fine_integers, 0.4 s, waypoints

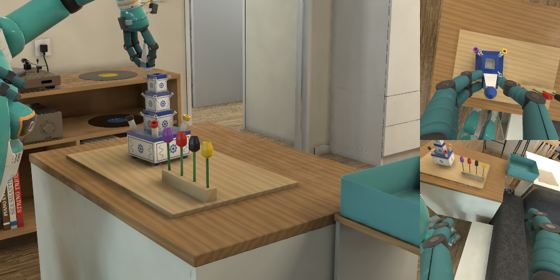R 154 -406 334, 69 31 -66, 56 -79 22, 126, tips 0 -75 146, 12 74 147, -12 74 147. L 475 224 288, 26 15 -95, 51 -86 0, 23, tips 0 21 145, 12 -20 146, -12 -20 146. Base. Camera 292 -1537 537, 19 95 -26, 98 -20 -2
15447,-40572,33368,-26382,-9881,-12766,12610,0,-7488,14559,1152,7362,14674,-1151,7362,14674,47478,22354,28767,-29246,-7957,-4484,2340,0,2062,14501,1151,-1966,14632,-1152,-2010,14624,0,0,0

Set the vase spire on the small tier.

15465,-40555,33368,-26383,-9883,-12763,12610,0,-7487,14560,1151,7360,14675,-1152,7360,14675,49778,23775,28105,-29140,-8120,-4198,844,0,1062,14161,1152,-1146,14393,-1151,-1236,14345,-15,11,1
